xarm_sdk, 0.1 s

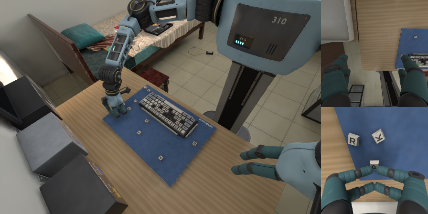R 566 -376 33, 26 -1 -96, 4 100 0, 5, tips 19 -10 109, 19 11 110, -19 6 107, -19 -6 107. L 524 211 296, 0 0 -100, 0 -100 0, 112, tips 19 66 131, 19 -66 131, -19 -66 131, -19 66 131. Base. Camera 682 110 606, -40 -47 -79, -68 73 -9
right.set_servo_cartesian([565.7, -376.5, 33.4, -179.8, 15.3, 178.0])
right.set_gripper_position(37)
right.move_thumb(18.6, -10.1, 109.2)
right.move_index(18.6, 10.9, 109.6)
right.move_middle(-18.6, 6.0, 107.4)
right.move_ring(-18.6, -6.0, 107.4)
left.set_servo_cartesian([523.9, 211.0, 296.0, -180.0, 0.2, 0.0])
left.set_gripper_position(850)
left.move_thumb(18.6, 66.1, 131.0)
left.move_index(18.6, -66.1, 131.0)
left.move_middle(-18.6, -66.1, 131.0)
left.move_ring(-18.6, 66.1, 131.0)
base.move(0.0, 0.0, 0.0)

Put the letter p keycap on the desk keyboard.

right.set_servo_cartesian([530.9, -340.3, 48.6, -179.9, 15.2, 200.5])
right.set_gripper_position(0)
right.move_thumb(18.6, -5.4, 106.1)
right.move_index(18.6, 3.8, 104.5)
right.move_middle(-18.6, 2.7, 104.7)
right.move_ring(-18.6, -2.7, 104.7)
left.set_servo_cartesian([523.6, 211.0, 296.1, -180.0, 0.2, 0.0])
base.move(-0.1, -0.1, 0.0)
